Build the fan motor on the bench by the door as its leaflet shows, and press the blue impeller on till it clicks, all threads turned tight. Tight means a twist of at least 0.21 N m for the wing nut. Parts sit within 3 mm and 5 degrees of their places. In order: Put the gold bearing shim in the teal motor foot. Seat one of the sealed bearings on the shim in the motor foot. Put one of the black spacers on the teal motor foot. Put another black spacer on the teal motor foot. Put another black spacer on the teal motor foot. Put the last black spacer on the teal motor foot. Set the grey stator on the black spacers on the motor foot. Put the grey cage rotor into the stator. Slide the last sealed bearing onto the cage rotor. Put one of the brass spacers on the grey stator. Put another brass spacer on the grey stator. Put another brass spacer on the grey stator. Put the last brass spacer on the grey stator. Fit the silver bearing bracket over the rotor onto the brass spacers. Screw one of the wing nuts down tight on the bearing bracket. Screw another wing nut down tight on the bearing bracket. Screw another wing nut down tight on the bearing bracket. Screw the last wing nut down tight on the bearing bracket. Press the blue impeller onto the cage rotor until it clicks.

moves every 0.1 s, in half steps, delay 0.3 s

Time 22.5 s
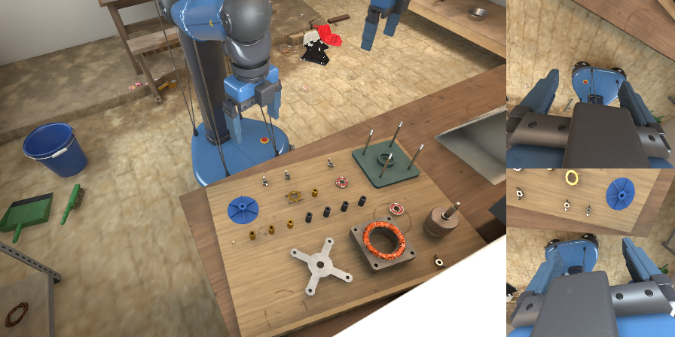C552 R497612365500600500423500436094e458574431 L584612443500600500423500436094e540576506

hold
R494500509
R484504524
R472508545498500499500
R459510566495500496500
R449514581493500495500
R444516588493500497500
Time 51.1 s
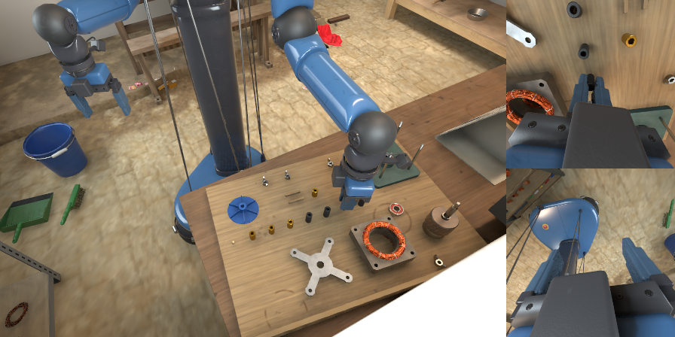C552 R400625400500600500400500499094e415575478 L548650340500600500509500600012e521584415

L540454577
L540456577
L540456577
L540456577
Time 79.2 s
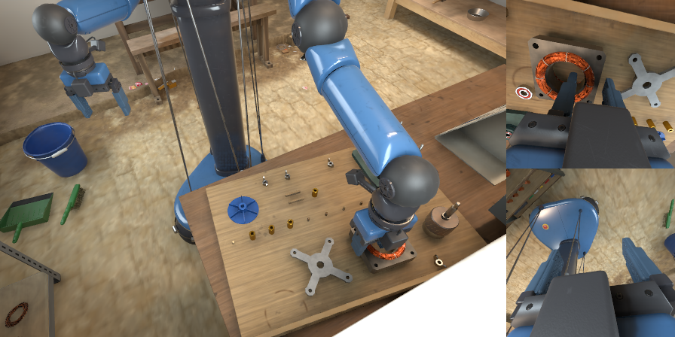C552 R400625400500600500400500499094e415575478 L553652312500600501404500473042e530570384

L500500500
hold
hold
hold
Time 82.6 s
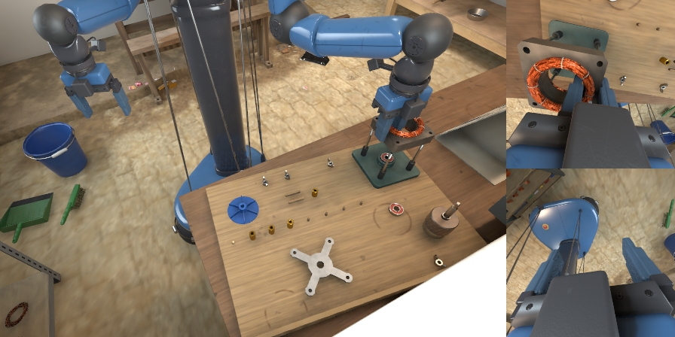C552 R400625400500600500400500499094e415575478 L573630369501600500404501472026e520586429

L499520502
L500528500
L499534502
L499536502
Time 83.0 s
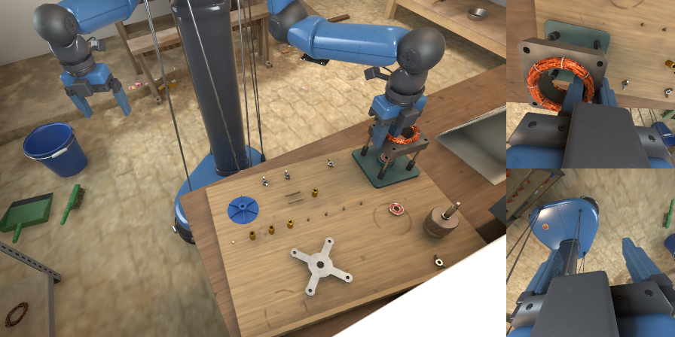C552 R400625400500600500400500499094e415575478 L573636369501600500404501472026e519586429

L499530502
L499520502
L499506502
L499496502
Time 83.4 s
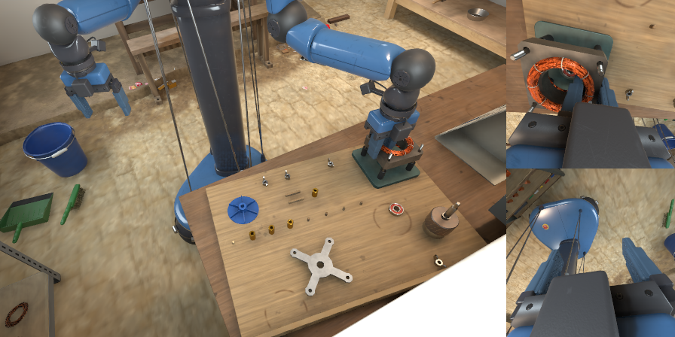C552 R400625400500600500400500499094e415575478 L573646369501600500404501472026e519586430

hold
hold
L500490500
hold
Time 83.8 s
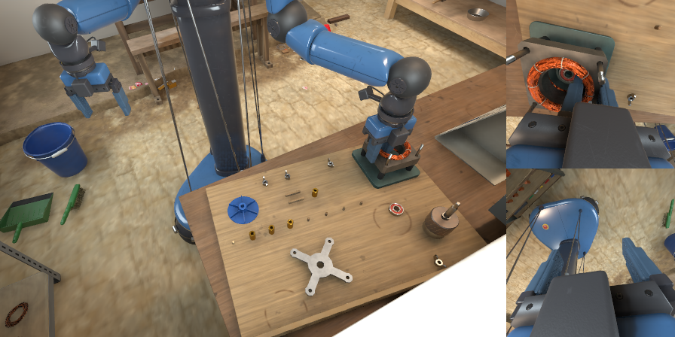C552 R400625400500600500400500499094e415575478 L573648369502600500404502472026e519586430

hold
hold
L497488501
hold
hold
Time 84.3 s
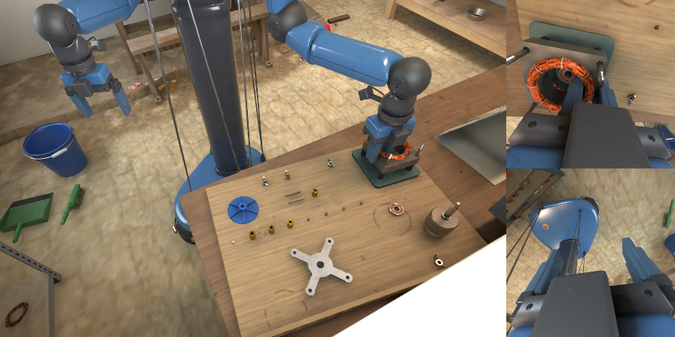C552 R400625400500600500400500499094e415575478 L573648369502600500404501472026e519586430

hold
L499488502501500496510
L499498502500500500500
hold
hold
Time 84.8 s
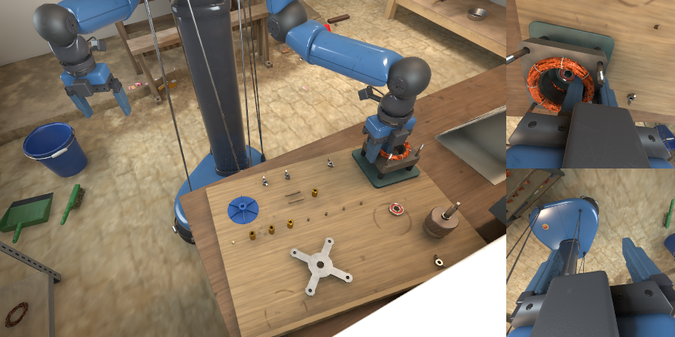C552 R400625400500600500400500499094e415575478 L572647369502600500404501472026e519586430

hold
L502494501
L502478501
L501452498
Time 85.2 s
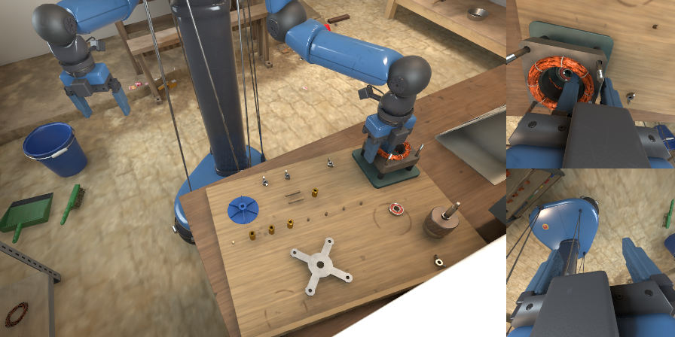C552 R399625400500600500400500499094e415575478 L572647369502600500404501472036e519586430

L502426494501500503492
L515424469
L532444437
L543466413
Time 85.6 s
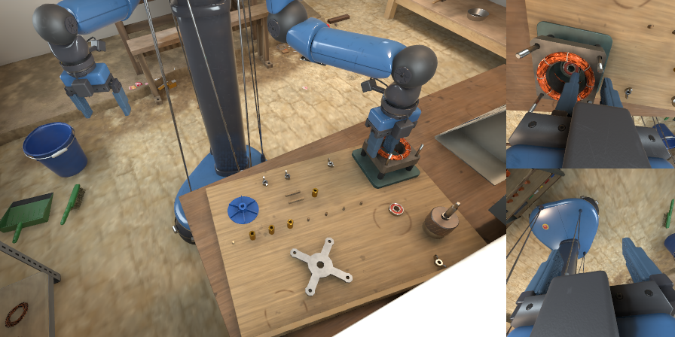C552 R400625400500600500400500499094e415575478 L573637369501600500404501472036e520586429

L548482405
L549490403
L550490403
L547488407
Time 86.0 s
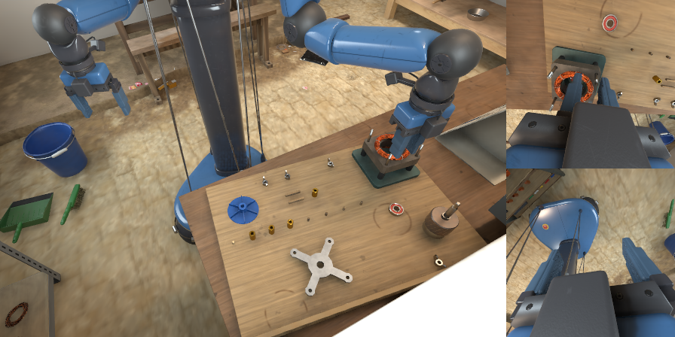C552 R400625400500600500400500499094e416575478 L581628352500600500404500472028e532582413

L544488412
L536490428
L526494450
L515498474
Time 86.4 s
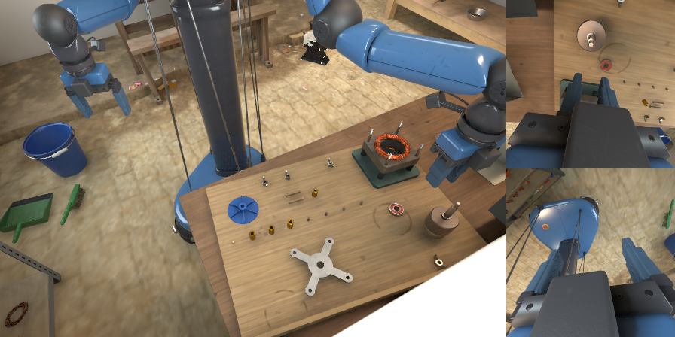C552 R400625400500600500400500499094e416575478 L592627331500600501404500472028e544572395

L507498490
hold
hold
L499502502
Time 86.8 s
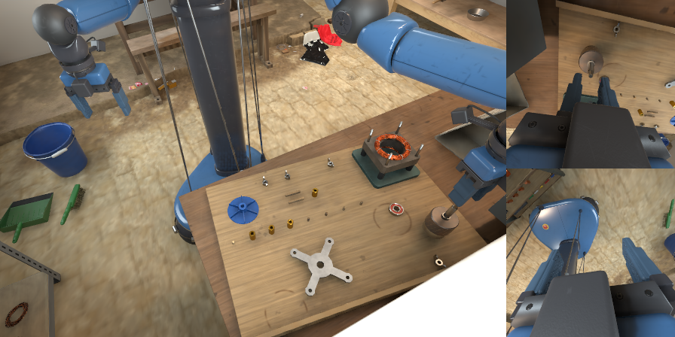C552 R400625400500600500400500499094e415575478 L595626324500600500404500472028e548566388

L500516500
L498534499
L498550499
L500560500
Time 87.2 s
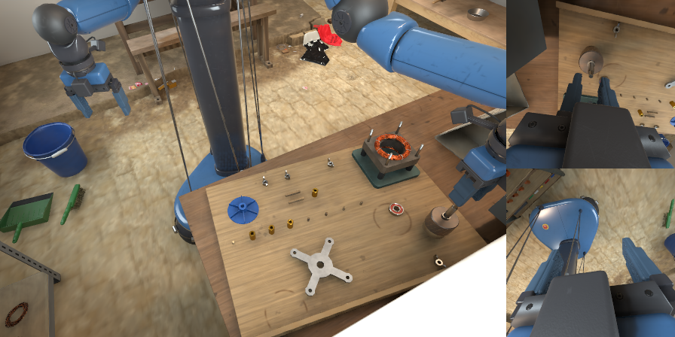C552 R400625400500600500400500499094e415575478 L595626324500600500404500472028e548566389

L500552500
L500538500499500502478
L500520500
L500506500
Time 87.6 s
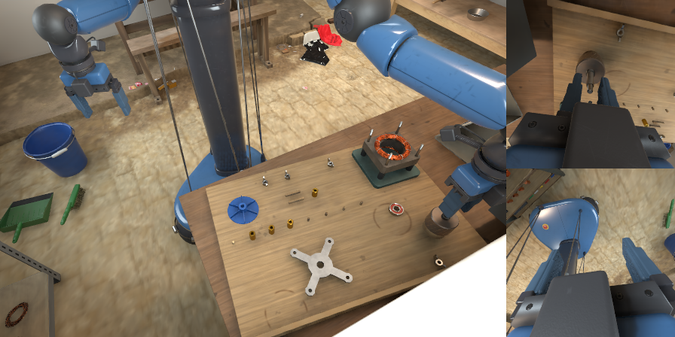C552 R400625400500600500400500499094e415575478 L595639324500600500404500472028e549565387

hold
L499500502
hold
hold
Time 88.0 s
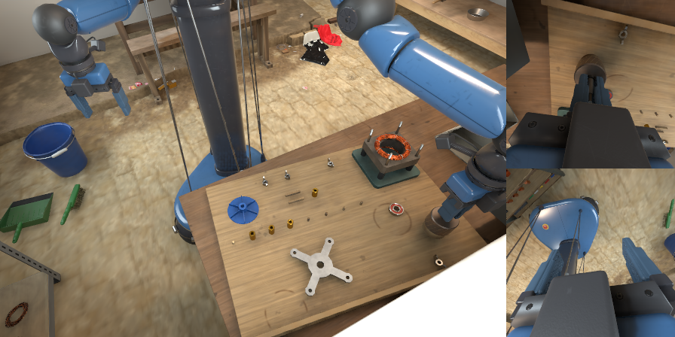C552 R400625400500600500400500499094e415575478 L595642324499600500404499472012e550564387

L500500500500500500500
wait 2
R500494500 L500496500
R500482500e500484500 L500484500e500484500
R500472500e500470500 L500470500e501468498
R499472502e500468500 L500464500e501466498
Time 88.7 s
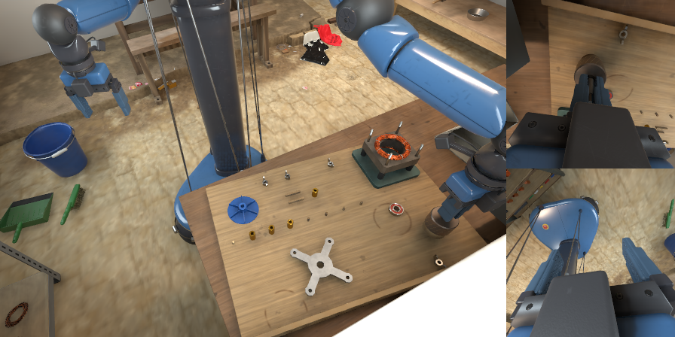C552 R400625400500600500400500499094e415575478 L595642324500600500404500472012e549565387

R498484503e500482500 L499472502e500482500
hold
hold
hold
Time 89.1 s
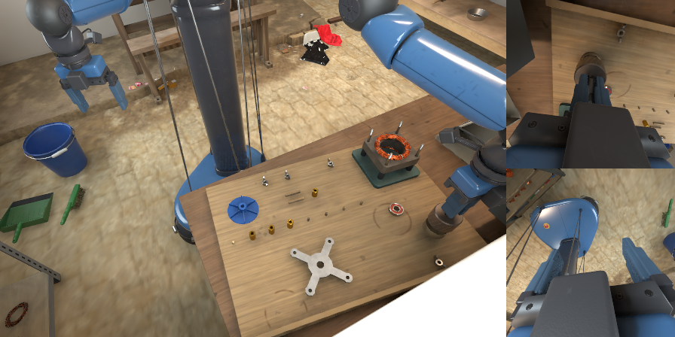C552 R400619400500600500400500499094e415569478 L595637324500600500404499472012e550559387

R500500500
hold
L498482506
L496466514
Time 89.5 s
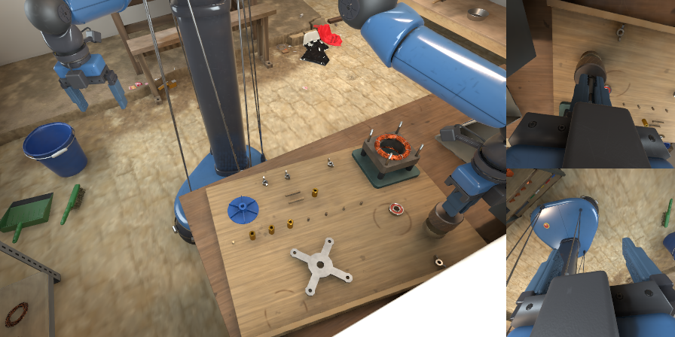C552 R400620400500600500400500499094e415569478 L595637324500600500404500472012e549559387

L489458536
L480456566
L474458591
L470460600
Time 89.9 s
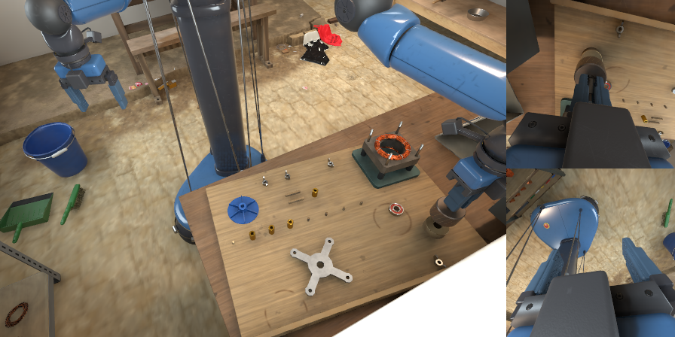C552 R400620400500600500400500499094e415569478 L594631327500600500404500472012e547563392

L469462602
L469462602
L470470600
L473478595
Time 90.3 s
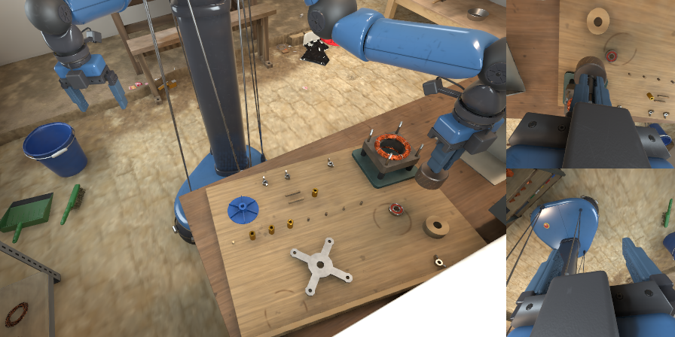C552 R400620400500600500400500499094e415569478 L588623348500600499404500472012e537574409

L477486578
L482490556
L492494531
hold
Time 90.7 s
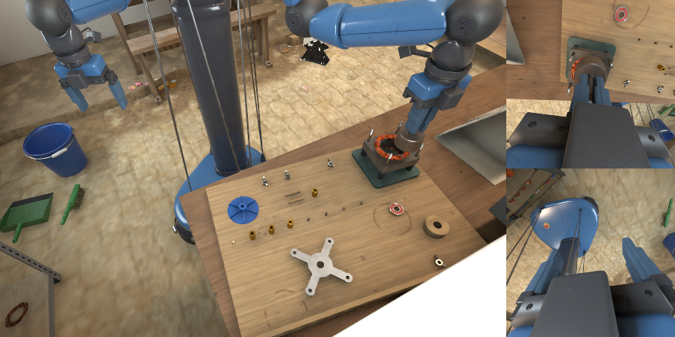C552 R400620400500600500400500499094e415569478 L583618368500600499404500472012e527579423

L500498500
hold
hold
L499504502
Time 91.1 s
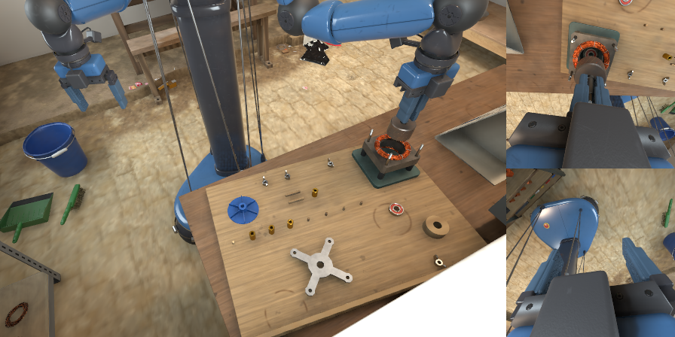C552 R400620400500600500400500499094e415569478 L582618372500600500404500472012e525580425

L497518501
L497532501
L498538499
L500532500
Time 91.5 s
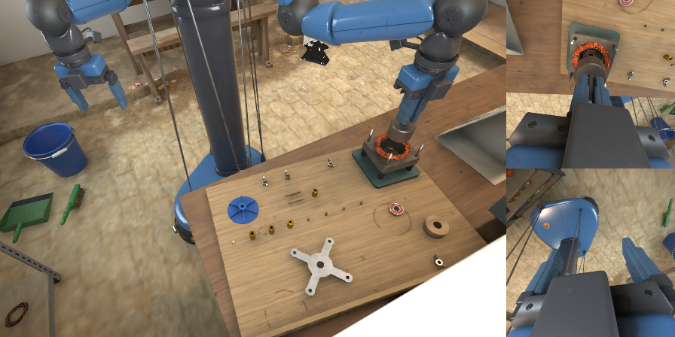C552 R400620400500600500400500499094e415569478 L581620372500600500404500472012e525580425

L500522500
L499518502
L499520502
L499524502
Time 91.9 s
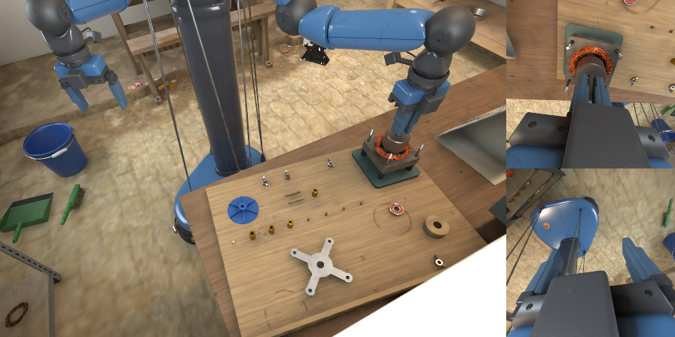C552 R400620400500600500400500499094e415569478 L582628372500600500404500472012e524580426

L500528500
L500526500
L497520501
L497510501
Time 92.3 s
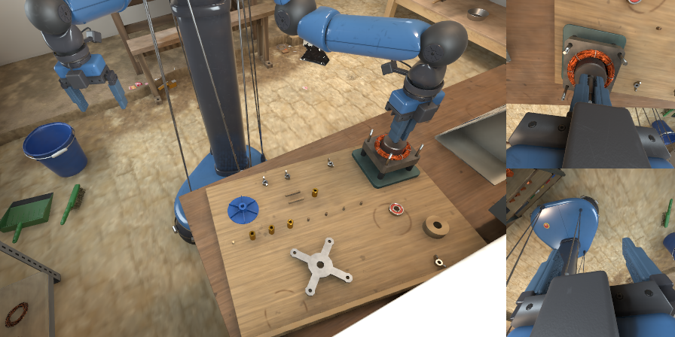C552 R400620400500600500400500499094e415569478 L581635372500600500404500472012e523580426

hold
hold
L500498500
L500502500500500500513
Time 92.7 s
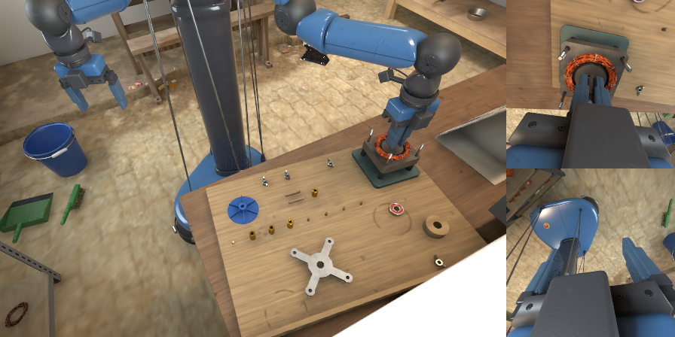C552 R400620400500600500400500499094e415569478 L581638372500600500404500472012e523580427

hold
hold
hold
hold
L500490500
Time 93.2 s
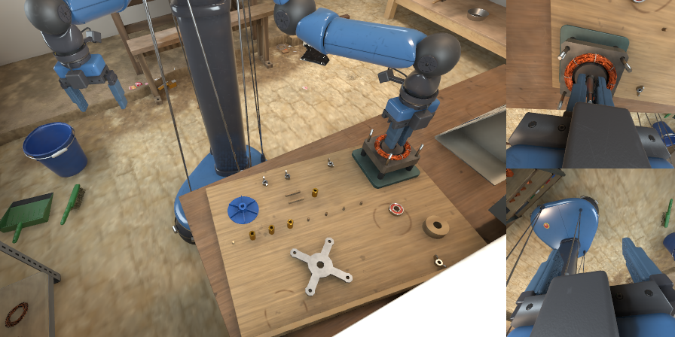C552 R400620400500600500400500499094e415569478 L581638372500600500404500472025e523580427

L500476500
L500456500
L500438500500500500519
L497444479
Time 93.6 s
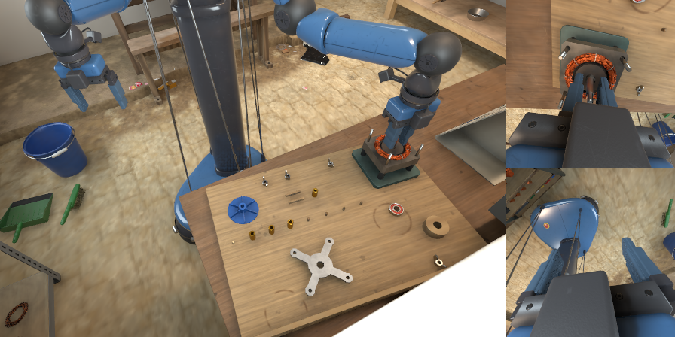C552 R400620400500600500400500499094e415569478 L581636372500600500404500472025e523580427

L494464448
L494498426
L492530418
L492548418
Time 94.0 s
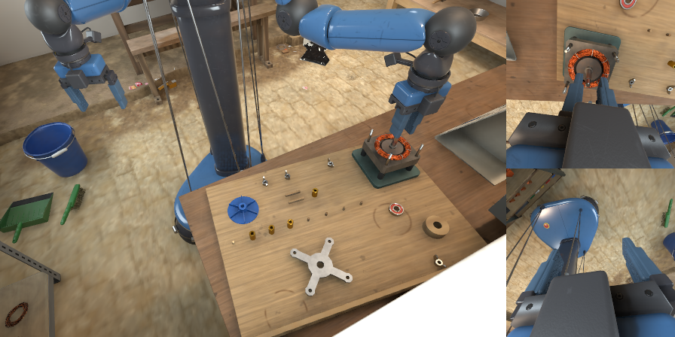C552 R400620400500600500400500499094e415569478 L581625366500600499404500472029e526580423

L491554422
L491556430
L494552436
L497542450
